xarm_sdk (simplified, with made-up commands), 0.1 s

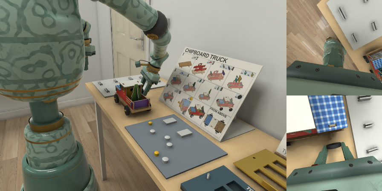R 475 -94 43, -18 34 -92, 40 88 25, 43. L 333 192 145, 0 2 -100, 34 -94 -2, 0. Base. Camera -312 -755 450, 71 59 -39, 64 -77 0
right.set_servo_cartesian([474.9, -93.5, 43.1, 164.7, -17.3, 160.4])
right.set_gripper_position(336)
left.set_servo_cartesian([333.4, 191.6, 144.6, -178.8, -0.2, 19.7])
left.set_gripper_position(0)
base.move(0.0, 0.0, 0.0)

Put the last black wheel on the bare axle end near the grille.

right.set_servo_cartesian([475.7, -94.5, 37.5, 164.6, -17.0, 160.6])
right.set_gripper_position(258)
left.set_servo_cartesian([333.3, 191.2, 144.7, -178.7, -0.2, 19.7])
left.set_gripper_position(2)
base.move(0.1, 0.0, 0.0)
